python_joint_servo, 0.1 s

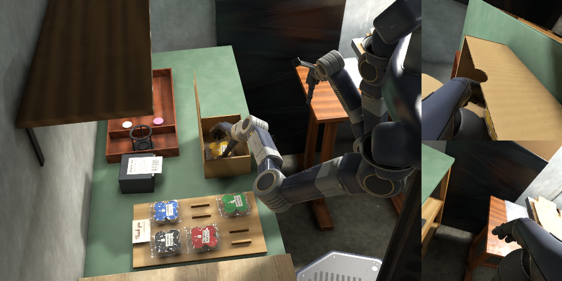R joints 42 -2 -13 139 -28 -106 45, 279 -399 163, 17 0 -99, 7 -100 1, 96, tips 15 -12 123, 21 106 124, 4 106 125, -13 107 122, -28 104 102. L joints -13 56 -77 55 20 -43 3, 561 -181 36, 51 18 -84, -33 94 0, 96, tips 15 9 124, 21 -104 125, 4 -104 126, -13 -103 122, -27 -100 105. Torso joints 609. Base. Camera 253 1030 1250, 20 -70 -69, -97 -23 -4
right.servo_j([0.733, -0.034, -0.235, 2.429, -0.489, -1.844, 0.788])
right.gripper.move(0.096)
right.move_thumb(0.015, -0.012, 0.123)
right.move_index(0.021, 0.106, 0.124)
right.move_middle(0.004, 0.106, 0.125)
right.move_ring(-0.013, 0.107, 0.122)
right.move_little(-0.028, 0.104, 0.102)
left.servo_j([-0.225, 0.981, -1.347, 0.957, 0.343, -0.748, 0.059])
left.gripper.move(0.096)
left.move_thumb(0.015, 0.009, 0.124)
left.move_index(0.021, -0.104, 0.125)
left.move_middle(0.004, -0.104, 0.126)
left.move_ring(-0.013, -0.103, 0.122)
left.move_little(-0.027, -0.100, 0.105)
torso.move(0.609)
base.move(0.000, 0.000, 0.000)

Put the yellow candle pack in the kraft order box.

left.servo_j([-0.209, 1.001, -1.337, 1.012, 0.362, -0.802, 0.046])
left.move_thumb(0.016, 0.013, 0.122)
left.move_index(0.021, -0.106, 0.124)
left.move_middle(0.004, -0.106, 0.126)
left.move_ring(-0.013, -0.107, 0.122)
left.move_little(-0.028, -0.105, 0.103)
